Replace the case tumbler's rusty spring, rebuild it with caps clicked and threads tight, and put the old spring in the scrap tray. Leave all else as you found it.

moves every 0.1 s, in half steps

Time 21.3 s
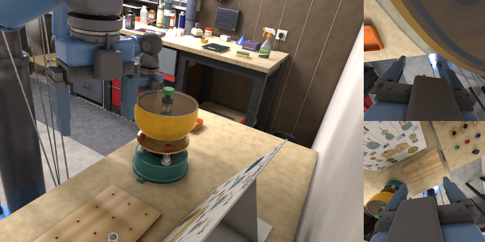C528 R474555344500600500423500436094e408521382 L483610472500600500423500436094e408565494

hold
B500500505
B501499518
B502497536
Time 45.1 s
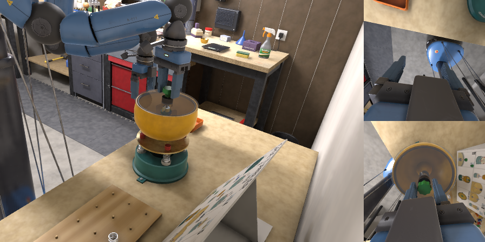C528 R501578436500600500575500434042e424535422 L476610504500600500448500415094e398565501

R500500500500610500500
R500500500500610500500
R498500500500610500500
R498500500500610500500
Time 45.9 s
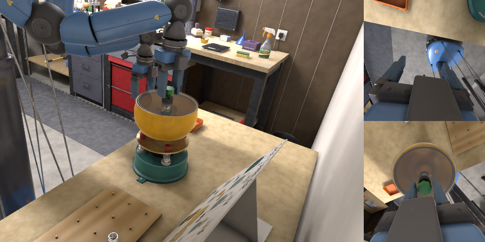C528 R501578436499600500419500441042e424535422 L476610504500600500448500415094e398565501

R500500500500610500500
R500498500500610500500
R498500500500610500500
R500500500500610500500
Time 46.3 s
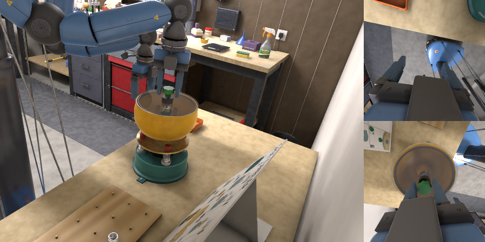C528 R501578436499600501401499511042e424535422 L476610504500600500448500415094e398565501

R500500500500610500500
R500498500500602500460
R500500500500564500460
R500500500498522500460
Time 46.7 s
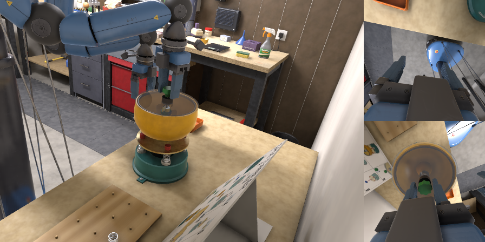C528 R501578436500600501432499573042e424535421 L476610504500600500448500415094e398565501

hold
R498498502500500500500
R500498500500500500490
R500498500500500500490
R500498500502500500490
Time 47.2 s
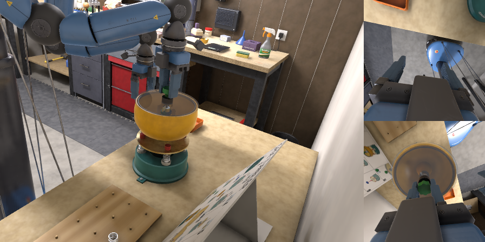C528 R501578436500600500432500573032e424536422 L476610504500600500448500415094e398565501

hold
hold
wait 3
R500498500500452500500
R500498500500406500500
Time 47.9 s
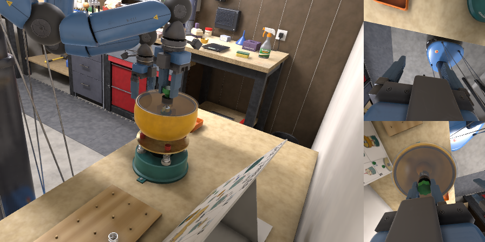C528 R501578436500600500416500554032e424536422 L476610504500600500448500415094e398565501

R500498500502392500500
R500498500502390500500
R500498500500390500500
R500498500500390500500
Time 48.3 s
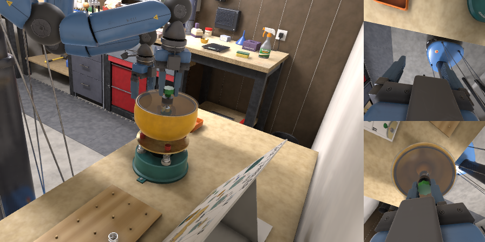C528 R501578436500600500401500484032e424536422 L476610504500600500448500415094e398565501

R500498500500388500500
R500498500500390500500
R500498500500390500500
R500498500500390500500
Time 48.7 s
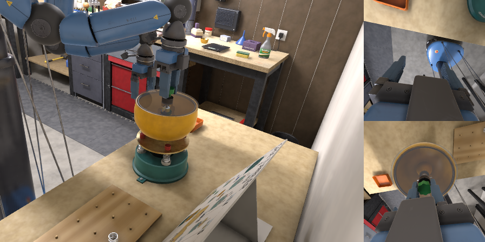C528 R501578436500600500456500410032e424536422 L476610504500600500448500415094e398565501

R500498500500390500500
R500498500500390500500
R500498500500390500500
R500498500500388500500
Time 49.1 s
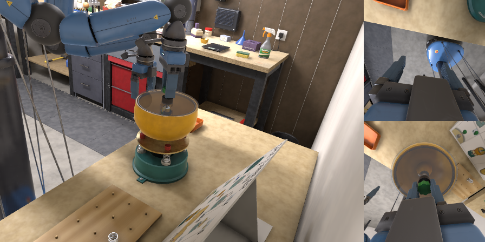C528 R501578436500600500538500407032e424536422 L476610504500600500448500415094e398565501

R500498500500388500500
R500498500498390500500
R500498500498390500500
R500498500500390500500
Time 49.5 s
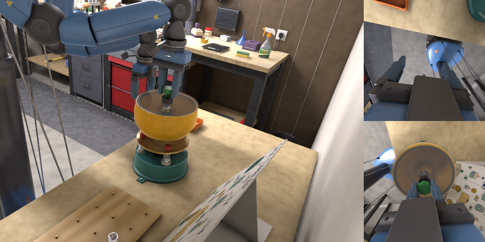C528 R501578436500600500594500467032e424536422 L476610504500600500448500415094e398565501

R500498500500390500500
R500498500498390500500
R500498500500390500500
R500498500500390500500
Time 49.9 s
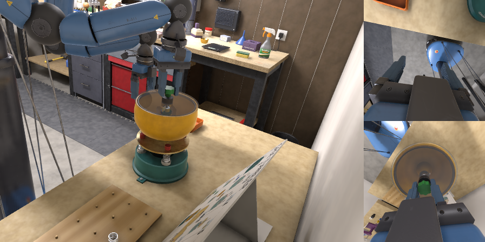C528 R501578436500600500587500548032e424535422 L476610504500600500448500415094e398565501

R500498500500388498500
R500498500500388498500
R500498500500390500500
R500498500500398500510
